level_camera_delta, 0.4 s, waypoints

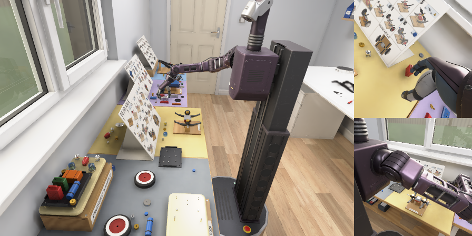R -66 614 1331, 10 99 -9, -94 7 -33, 50, tips 12 8 105, 20 70 105, 5 71 105, -9 34 55, -18 33 50. Base. Camera 734, 2 50 86, 100 -3 0

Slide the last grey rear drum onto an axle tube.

R478501500513482496501t500500500i500500500m500500500r500500499l500500500 B500500500
